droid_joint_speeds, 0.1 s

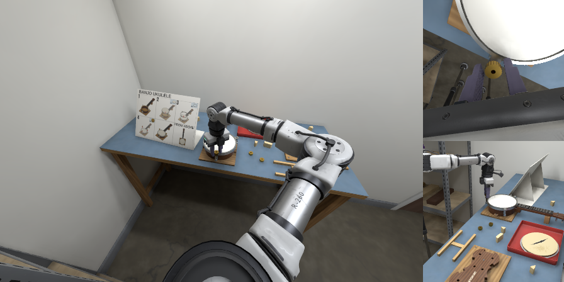R joints 47 101 -94 101 100 -85 19, 746 29 93, -1 -1 -100, 56 -83 0, 32. Torso joints 659. Base. Camera 254 8 598, 75 7 -66, 9 -100 0

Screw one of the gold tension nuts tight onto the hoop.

[0.00, -0.18, 0.15, -0.05, -0.10, -0.16, -2.24, 0.71, -0.003, 0.000, 0.000, 0.00]
